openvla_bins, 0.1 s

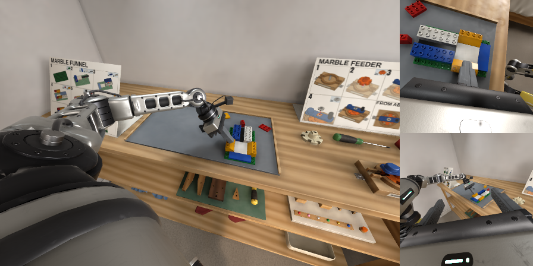R 380 70 79, -60 -44 67, 80 -40 45, 110. L 116 25 569, 64 68 36, -26 63 -73, 0. Base. Head 43 40. Camera 1239, 0 -76 -64

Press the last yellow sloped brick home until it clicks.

128 128 128 128 128 128 255 129 128 128 128 128 128 0 128 128 128 128 128
